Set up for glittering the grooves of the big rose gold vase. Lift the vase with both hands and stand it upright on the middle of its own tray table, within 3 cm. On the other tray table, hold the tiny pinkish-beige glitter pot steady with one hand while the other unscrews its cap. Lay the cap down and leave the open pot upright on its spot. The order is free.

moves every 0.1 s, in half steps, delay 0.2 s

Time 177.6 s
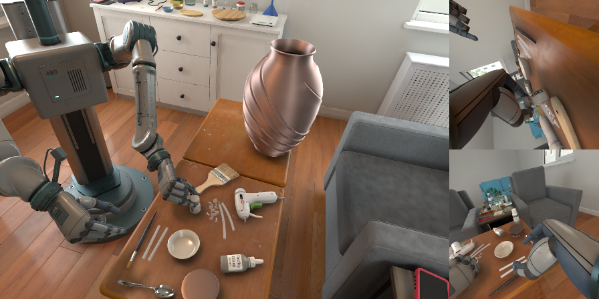C541 R446633337567566535547500412023t515518622i515577623m506536587r491531578l482532570e346573400 L486653368588544483517503598005t515472622i515435623m507467578r492471571l483469562e437576467

Lt500507500i499492500m500499503r500499503l500500503
Lt500503500i500495500m500499503l500499505
Li500499500m500499503r499499503l500499505
Lt500499500m500499503r499499503l500498504
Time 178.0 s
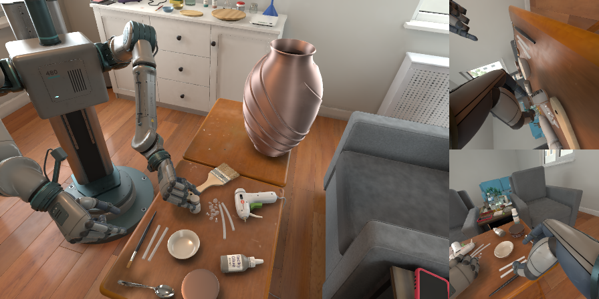C541 R446633337567566535547500412023t515518622i515577623m506536587r491531578l482532570e346573400 L486653368588544483517503598017t515478622i515427623m507466581r492470574l483469565e437576467

Lm500499503l500499502
L498498500m500499503l500499502
L494494501
L488488502
L482482504e498486509
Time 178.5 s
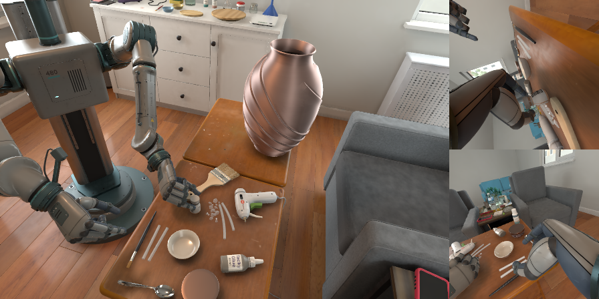C541 R446633337567566535547500412023t515518622i515577623m506536587r491531578l482532570e346573400 L485653368588544483517503598017t515478622i515426623m507464585r491469578l482468569e437576467

L478476505
L477470505
L480468502
L488464501
